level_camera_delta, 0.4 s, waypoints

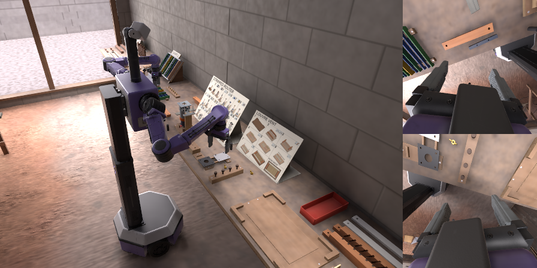R 85 868 1268, -1 100 1, 82 1 -57, 94. L -365 869 2163, 0 100 0, -9 0 -100, 94. Base. Camera 1131, 0 52 85, 100 1 0

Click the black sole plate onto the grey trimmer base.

R500500500500500500500 L500500500500500500500 B500500583
